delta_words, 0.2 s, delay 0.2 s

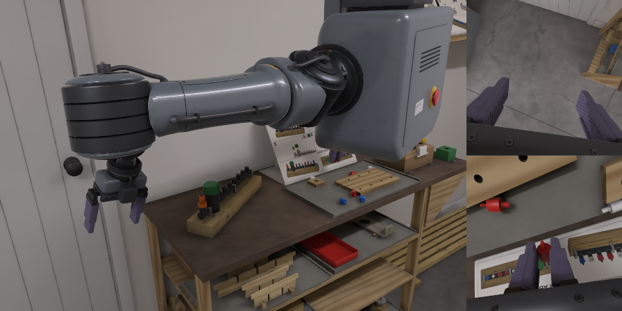R 397 610 1515, -9 95 31, -94 2 -35, 19. L -285 423 746, -33 94 8, 73 21 65, 94. Base. Camera 692, -2 36 93, 100 5 0

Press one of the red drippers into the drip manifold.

R left 71 up 26 near 41 tipaway 2 ccw 43 tipright 1 close 10 L right 0 B500500500
